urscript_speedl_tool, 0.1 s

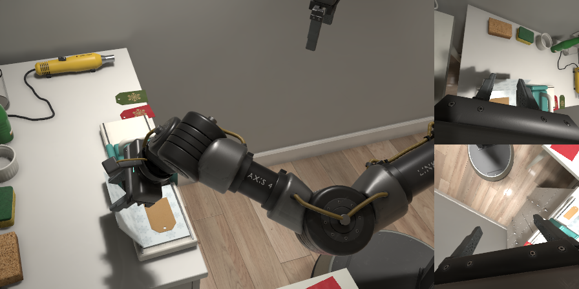R 259 567 923, 0 100 0, -44 0 -90, 110. L -151 738 588, -58 80 14, -16 -28 95, 46. Camera 924, 4 71 70, 100 -6 0

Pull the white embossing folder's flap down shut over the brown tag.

speedl(in_tool([0.000, 0.000, 0.000, 0.00, 0.00, 0.00]), a=5) # right
rq_move(0) # right
speedl(in_tool([0.043, 0.036, 0.090, 0.55, -0.31, 0.31]), a=5) # left
rq_move(148) # left
